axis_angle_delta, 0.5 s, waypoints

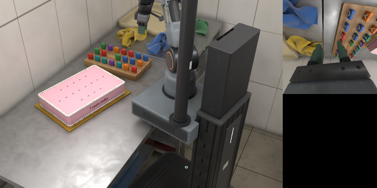R 493 -253 178, 9 5 -99, -47 88 0, 41. Base. Camera -643 1088 1082, 52 -60 -61, -76 -65 0

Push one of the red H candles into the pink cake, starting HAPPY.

position: 6.3 8.9 -8.5; rotation: -0.12 0.29 -0.95 17.2; gripper: 2.8
base: 0.0 0.0 0.0
